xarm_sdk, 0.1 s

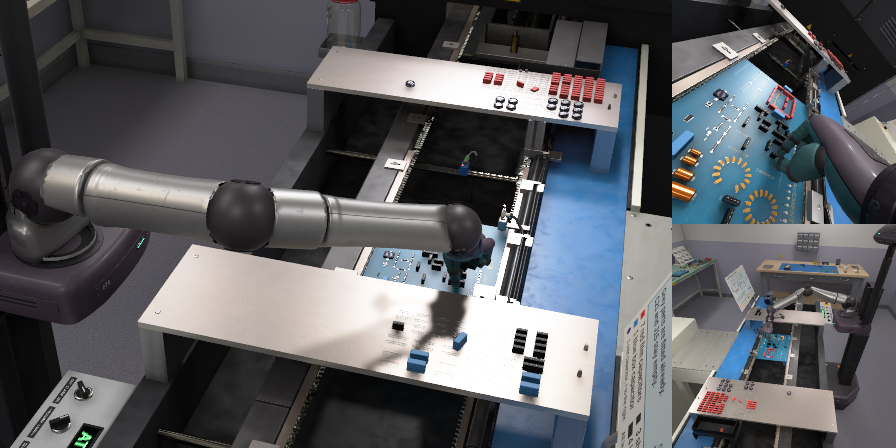R 665 276 161, 1 10 -100, 5 99 10, 0, tips 15 38 124, 16 54 126, 6 44 66, -10 42 59, -22 41 54. Base. Camera 826 -1076 1196, -22 79 -57, 96 28 1
arm.set_servo_cartesian([665.4, 276.2, 160.6, 174.4, 0.4, 177.2])
arm.set_gripper_position(0)
arm.move_thumb(15.3, 38.4, 124.3)
arm.move_index(16.3, 54.4, 126.3)
arm.move_middle(6.4, 44.0, 66.2)
arm.move_ring(-9.7, 41.6, 58.6)
arm.move_little(-21.7, 40.7, 53.8)
base.move(0.0, 0.0, 0.0)

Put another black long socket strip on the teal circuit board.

arm.set_servo_cartesian([664.6, 275.9, 159.6, 174.4, 0.4, 177.2])
arm.move_thumb(15.3, 36.4, 124.3)
arm.move_index(16.3, 56.4, 126.3)
arm.move_middle(6.3, 44.0, 66.0)
arm.move_ring(-9.9, 40.9, 59.2)
arm.move_little(-21.4, 40.7, 53.8)
